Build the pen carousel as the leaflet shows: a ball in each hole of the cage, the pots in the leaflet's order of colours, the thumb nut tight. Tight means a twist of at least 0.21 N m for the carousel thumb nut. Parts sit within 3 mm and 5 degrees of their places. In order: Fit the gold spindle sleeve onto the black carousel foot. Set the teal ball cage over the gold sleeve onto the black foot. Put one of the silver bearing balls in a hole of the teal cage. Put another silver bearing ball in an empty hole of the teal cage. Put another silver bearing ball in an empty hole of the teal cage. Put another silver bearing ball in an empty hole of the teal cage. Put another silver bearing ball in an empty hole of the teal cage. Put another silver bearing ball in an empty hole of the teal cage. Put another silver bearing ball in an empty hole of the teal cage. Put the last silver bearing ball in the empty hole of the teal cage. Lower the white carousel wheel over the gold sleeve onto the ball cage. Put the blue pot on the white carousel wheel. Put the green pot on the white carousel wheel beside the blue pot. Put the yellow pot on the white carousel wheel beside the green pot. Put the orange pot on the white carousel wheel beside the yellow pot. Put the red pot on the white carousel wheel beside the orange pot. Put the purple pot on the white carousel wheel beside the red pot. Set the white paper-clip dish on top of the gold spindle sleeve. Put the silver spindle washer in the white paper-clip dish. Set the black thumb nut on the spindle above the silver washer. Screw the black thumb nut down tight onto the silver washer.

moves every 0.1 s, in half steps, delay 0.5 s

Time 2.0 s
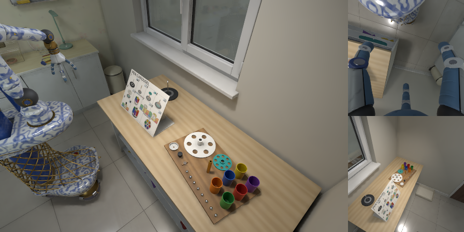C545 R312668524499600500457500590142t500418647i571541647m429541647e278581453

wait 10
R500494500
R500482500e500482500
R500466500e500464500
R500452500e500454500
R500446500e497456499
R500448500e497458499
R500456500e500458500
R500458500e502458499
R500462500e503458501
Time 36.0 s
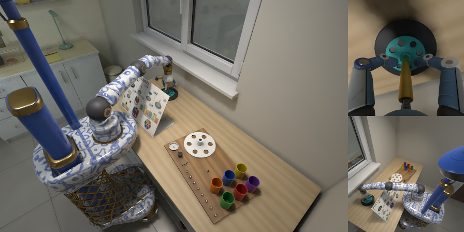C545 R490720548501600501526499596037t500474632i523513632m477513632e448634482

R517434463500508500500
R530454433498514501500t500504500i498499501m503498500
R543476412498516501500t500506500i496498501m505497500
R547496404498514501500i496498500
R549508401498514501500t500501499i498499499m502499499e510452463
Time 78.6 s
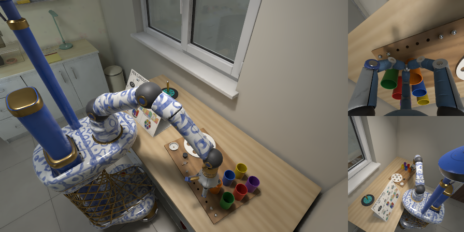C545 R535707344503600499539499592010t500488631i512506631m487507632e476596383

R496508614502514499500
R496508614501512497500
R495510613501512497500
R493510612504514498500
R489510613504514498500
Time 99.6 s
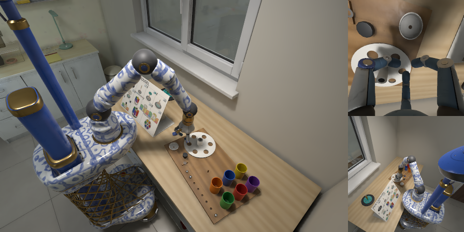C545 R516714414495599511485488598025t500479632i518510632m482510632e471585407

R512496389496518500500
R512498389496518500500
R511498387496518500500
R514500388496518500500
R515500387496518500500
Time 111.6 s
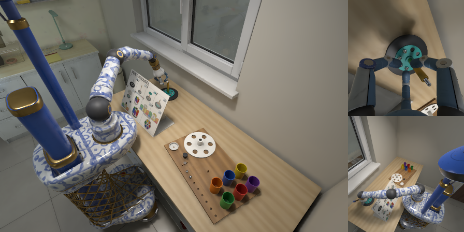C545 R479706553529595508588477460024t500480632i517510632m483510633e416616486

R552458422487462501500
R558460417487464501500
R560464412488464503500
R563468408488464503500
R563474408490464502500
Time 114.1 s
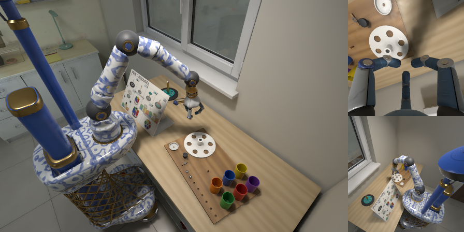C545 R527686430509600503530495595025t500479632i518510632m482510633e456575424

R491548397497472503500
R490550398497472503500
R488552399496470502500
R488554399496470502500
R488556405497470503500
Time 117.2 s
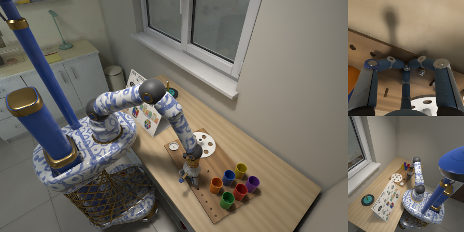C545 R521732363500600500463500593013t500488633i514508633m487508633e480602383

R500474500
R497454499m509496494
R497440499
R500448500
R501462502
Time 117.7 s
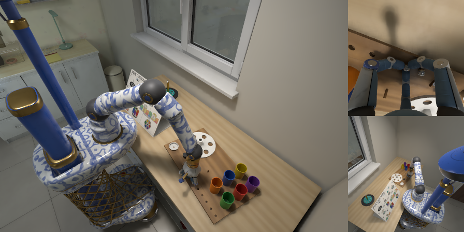C545 R521732363500600500463500593010t500487632i512506632m488506632e480601383

R500482500
R500494500
hold
hold
hold
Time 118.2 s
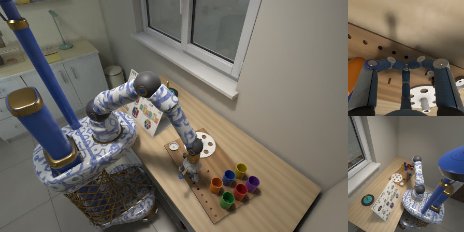C545 R521720363500600500463500593010t500488632i513506632m488507632e475593385

hold
B500506500
B500518500
B501531500
B501540500
Ri490496494 B501547501
B500550501
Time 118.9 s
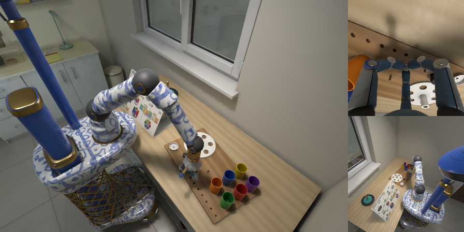C545 R521719363500600500463500593010t500488632i513506632m488507632e474593386

B500549500
B501546500
B501538500
B500527500
B500514500
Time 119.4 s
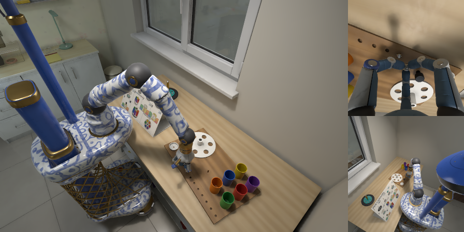C545 R509719378500600500463500593010t500488632i512507632m488507632e461593403

hold
hold
hold
hold
hold
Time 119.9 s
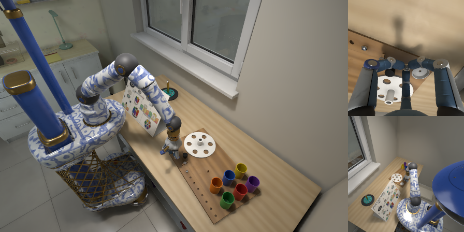C545 R497719394500600500463500593010t500488632i512507632m488507632e451593416

R501490508500498500500
R504482520501494502500
R510482546503484503500
R517486571506478504500
R519492592509474505500
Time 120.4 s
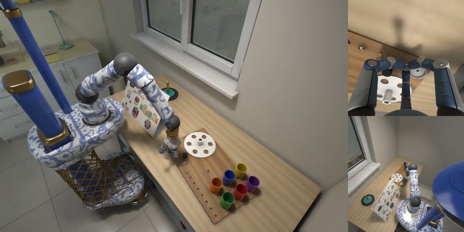C545 R497719394500600500463500593010t500488632i512507632m488507632e451593417

R522498604509474505500
R523502605508474503500
R521502606508474503500
R520500609508474503500
R520500609508476503500
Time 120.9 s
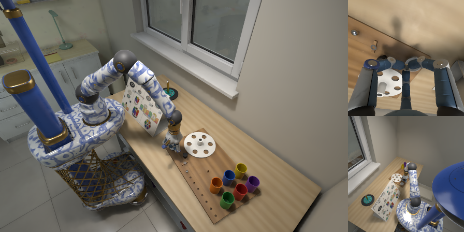C545 R500716406498600503452496588010t500488632i512507632m488507632e451591422

R516502606508476503500
R515502607510476502500
R513502607510476502500
R511500608509478501500e512520545
R510502611509478501500
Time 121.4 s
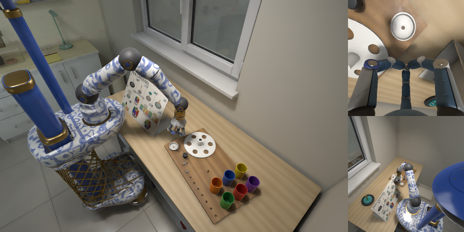C545 R505716434493599509433489573010t500488632i512507632m488507632e455594432

R506502608509478501500
R505502609511476500500
R503502610511476500500
R501502610511478500500
R499504611511478500500
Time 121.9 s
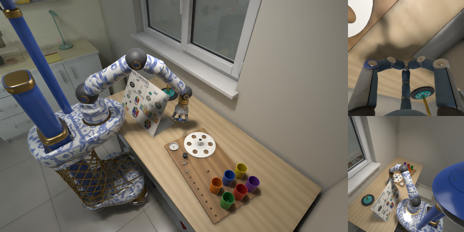C545 R509716463488598514419482556010t500488632i512507632m488507632e458600443

R497504607511478500500
R496504608513476499500
R494504609513476499500
R492504610513476499500
R487506608512478497500
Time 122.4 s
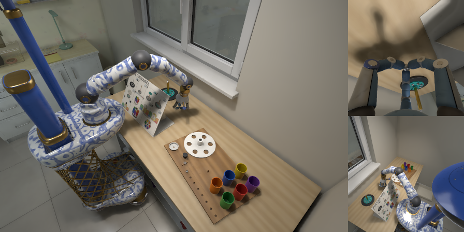C545 R510717492483597519409478536010t500488632i512507632m488507632e462608454

R482504607514476496500
R475502606514476498500
R471502601514476498500
R467504592514478496500
R468506574512480497500t500505497i490495493m510497494
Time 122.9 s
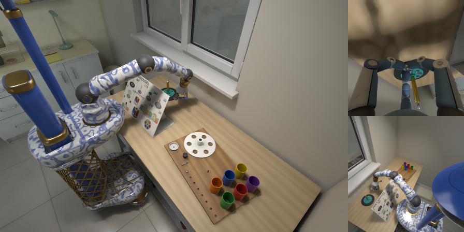C545 R508719522478595524404475513010t500488632i512507632m488507632e463621467

R476512551510486498500
R486518528
R494512511
hold
hold
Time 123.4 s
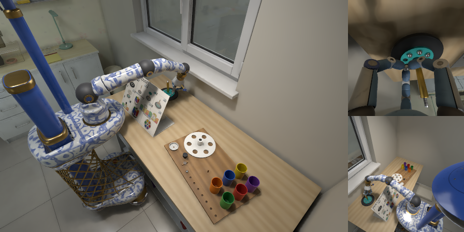C545 R501720548475592529403477489010t500488632i512507632m488507632e460633479

hold
hold
R500500500
R498500501
hold
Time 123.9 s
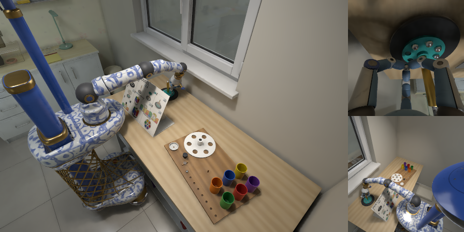C545 R498722553474591531404478484010t500488632i512507632m489507632e459636481

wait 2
R497514499
R495528498
R495532498
R496526500t500504498i492497495m507497495
R498514501t500501499i497499498m503499498
Rt500499500i501500500m499500500
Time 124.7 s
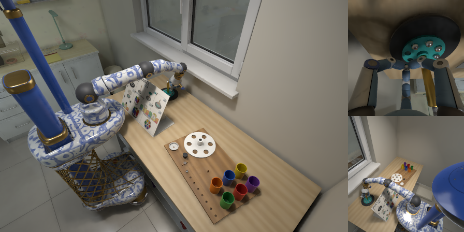C545 R498723554474591531404478484010t500488632i512507632m489507632e459636481

Rt500499500i501500500m499501500
Rt500498500i501501500m499501500
Rt500498500i502501500m498501500
Rt500497499i503502499m497502499
Rt500497500i502501500m498501500
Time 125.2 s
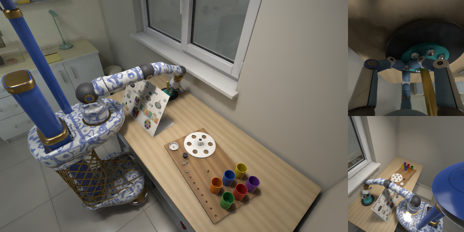C545 R496729553474591531404478484011t500487632i513507632m488507632e459639482

Rt500497500i501501500m498501500
Rt500498501
hold
hold
R499484498
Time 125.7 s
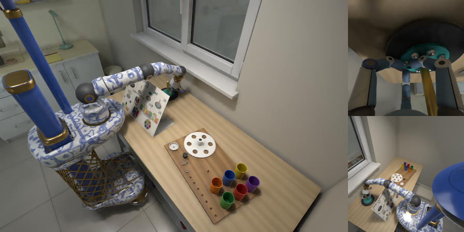C545 R496729553474591531404478484018t500484632i516508632m485509632e459639482

R499470498
R502468490498504501500
R506476482494510502500
R509480470492520506500
R512484456489530509500t500498500i502502500m498501500
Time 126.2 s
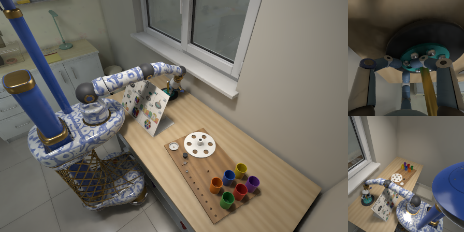C545 R496729553474591531404478484021t500481633i516509632m484510632e459638481

R515488444489534509500e503456477
R517490437488534507500e504456474
R516492430486534508500
R518494425486536508500
R518494423486536508500
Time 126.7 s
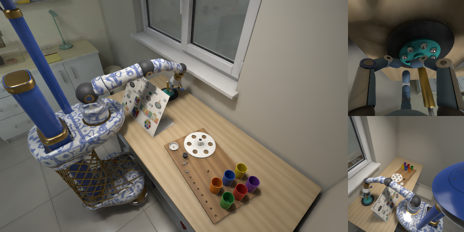C545 R498722548475592530403475496021t500481633i516509632m484510632e460629477

R519494422486536508500
R519494421488536507500
R517496421488534507500
R516496419488536507500
R514494420488536507500
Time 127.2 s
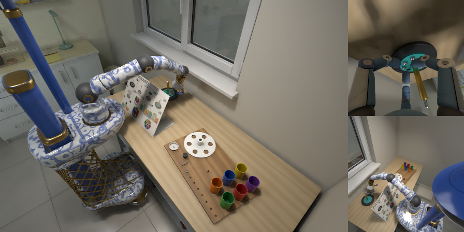C545 R503720530478594528410470530026t500479633i518511632m482511632e461618469

R513494418488536507500
R514496420488536507500
R514496420487536505500
R513496418489536505500
R512496419489536505500
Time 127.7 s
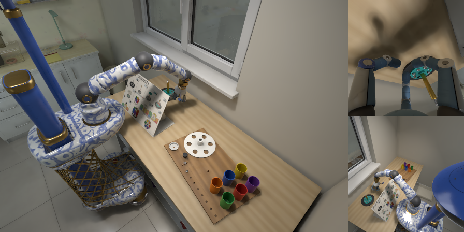C545 R507719509481595524427469561026t500479633i518511632m482511632e461611460

R513496418489536505500e497486482
R512496419490536506500e496488484
R511494417489536505500
R509496418489536505500
R507498419491538504500
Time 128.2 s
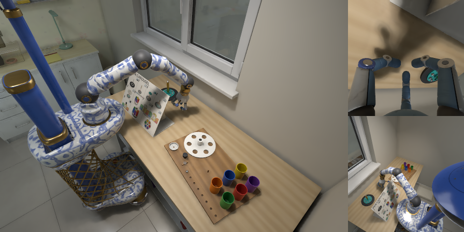C545 R511717487484596521454474585026t500479633i518511632m482511632e461606452

R509498418491538504500
R509496418491536504500
R507496419490536502500
R505496420490538502500
R505496420492538501500
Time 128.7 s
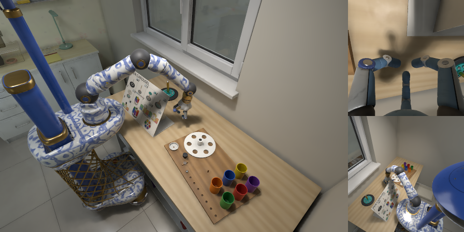C545 R514716466486597517486481597026t500479633i518511632m482511632e460603447

R506496422493538503500
R506496422493538503500
R505498420492538501500
R504498422492538501500
R502498423492538501500
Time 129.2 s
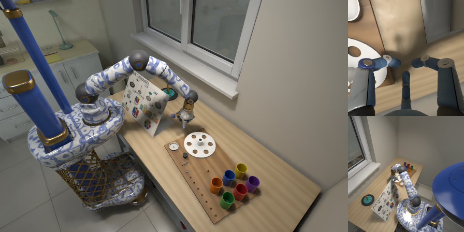C545 R516716444489598514521489597026t500479633i518511632m482511632e460601440

R502498423492538501500
R501498426494538500500
R501498426493538499500
R500500424493538499500
R500502428494538500500
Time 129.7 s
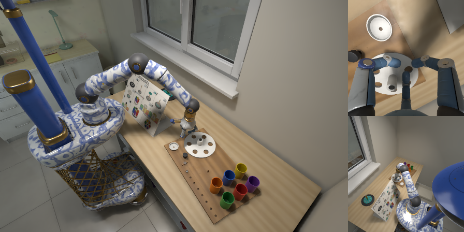C545 R517715423492599511553495584026t500479633i518511632m482511632e460603434

R500502428494538500500e505516485
R499504431493538499500
R499508431495538498500
R498510434495538498500
R497514436495538498500
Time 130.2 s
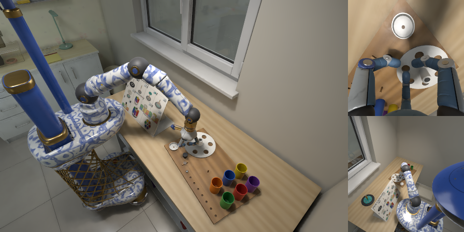C545 R517715402495600507579500561026t500479633i518511632m482511632e461605427

R497516441495538498500
R496520445495538498500
R498520455495532498500
R498520468497526497500
R499522477498516496500
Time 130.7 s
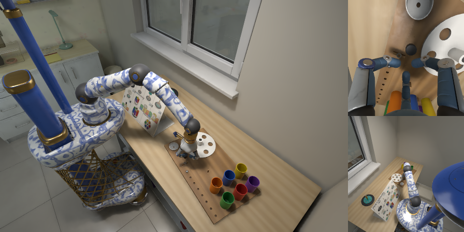C545 R517717384497600504596502529026t500479633i518511632m482511632e463610422

R499524483
R499516492
R499506498498500501500
hold
R501500502500500500500
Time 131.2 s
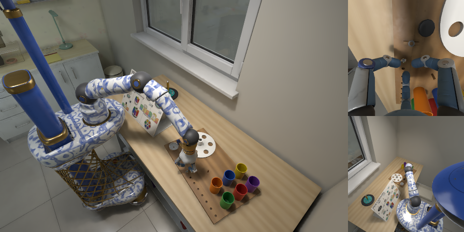C545 R517722372500600501600500501026t500479633i518511632m482511632e464616417

R500502500
R498514501
R498530501
R498536501
R499532498t500503500i498499500m502499500
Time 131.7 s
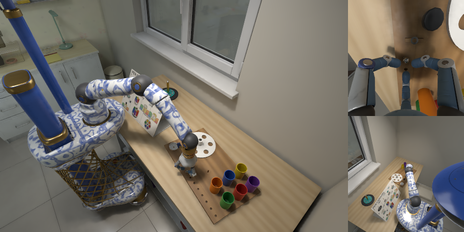C545 R516725371500600500600500499026t500479633i518511632m482511632e465618416

R499520498t500506500i496498500m504498500
R500508500
Rt500504500i496498500m504498500
Rt500503500i496497500m504497500
R500502500t500503500
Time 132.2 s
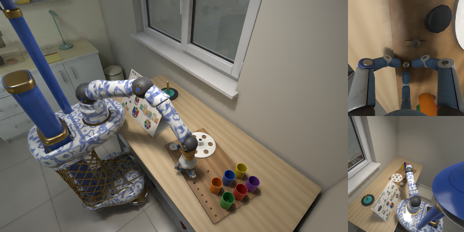C545 R516731371500600500600500499026t500479633i518511632m482511632e466622415

Rt500503500i496497500m499500500
Rt500500499i498499499m502499499
Rt500503497i495497496m506497496
Rt500505496i492495493m510494493
Rt500506496i491495493
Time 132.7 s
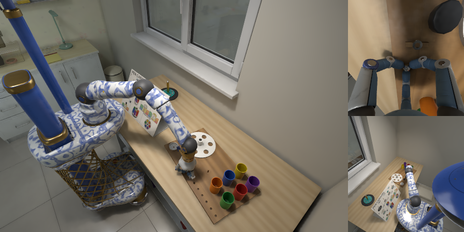C545 R516732371500600500600500499014t500486632i513508632m487508632e466623415

R498498501t500504498i493497496m507496496
R498484501
R500466500
R501450502
R500444506
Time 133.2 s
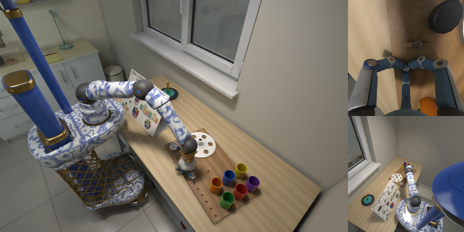C545 R516733371500600500600500499011t500487631i512507631m488507631e466623415

R503450529500498500500
R509460557497494499500
R512470586497492497500e497460566
R515474602497492497500
R513478607497492499500
